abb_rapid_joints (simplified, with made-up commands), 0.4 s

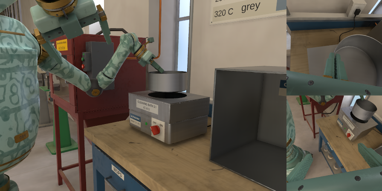R joints 73 41 -35 111 -100 104 -86, 418 -101 375, -5 79 -61, 86 35 38, 110. L joints 40 38 11 108 67 -122 -122, 548 497 287, 71 26 -65, 37 -93 3, 2. Torso joints 362. Camera 637 -576 358, -16 97 -18, 99 16 0
T_ROB_R: MoveAbsJ [73.2,41.3,-34.8,110.5,-100.5,103.9,-86.0], v10, fine, tool0;
T_ROB_R: g_MoveTo 110.0;
T_ROB_L: MoveAbsJ [40.4,37.8,11.3,108.0,66.6,-122.1,-121.8], v10, fine, tool0;
T_ROB_L: g_MoveTo 2.3;
Set_torso [362.3];

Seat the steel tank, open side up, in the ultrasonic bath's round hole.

T_ROB_L: MoveAbsJ [39.3,37.5,11.3,107.6,66.0,-120.8,-122.2], v30, fine, tool0;
T_ROB_L: g_MoveTo 0.0;
